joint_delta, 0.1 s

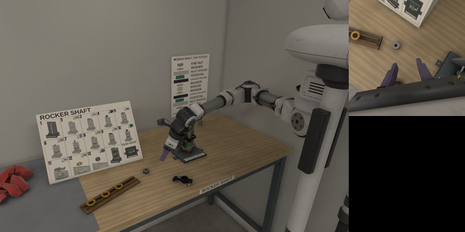R joints 15 90 -98 117 -119 72 56, 638 356 92, 35 28 -89, 76 -64 10, 48. Torso joints 686. Base. Camera -204 735 654, 83 -42 -38, -45 -89 1

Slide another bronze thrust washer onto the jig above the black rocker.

R441490508421564448348500 B500500500
